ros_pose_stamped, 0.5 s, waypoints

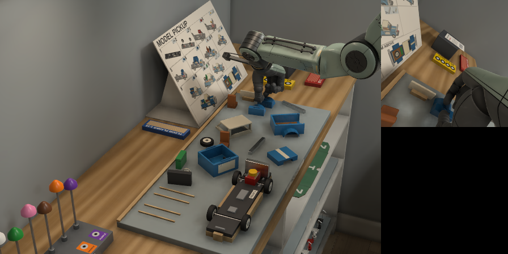R 642 -167 42, 0 0 -100, 4 -100 0, 4, tips 22 39 129, 24 73 131, 8 52 90, -13 48 80. Camera -189 1366 937, 51 -70 -50, -81 -59 -2
pose: {position: {x: 0.6421, y: -0.1669, z: 0.0423}, orientation: {x: -1.000, y: -0.020, z: 0.001, w: 0.002}}
gripper: {position: 0.0042}
thumb: {thumb_x: 0.0222, thumb_y: 0.0394, thumb_z: 0.1287}
index: {index_x: 0.0242, index_y: 0.0733, index_z: 0.1308}
middle: {middle_x: 0.0082, middle_y: 0.0521, middle_z: 0.0900}
ring: {ring_x: -0.0134, ring_y: 0.0481, ring_z: 0.0799}

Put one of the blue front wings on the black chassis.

pose: {position: {x: 0.6426, y: -0.1670, z: 0.0397}, orientation: {x: -1.000, y: -0.020, z: 0.000, w: 0.002}}
gripper: {position: 0.0000}
thumb: {thumb_x: 0.0222, thumb_y: 0.0444, thumb_z: 0.1286}
index: {index_x: 0.0242, index_y: 0.0684, index_z: 0.1308}
ring: {ring_x: -0.0134, ring_y: 0.0476, ring_z: 0.0792}
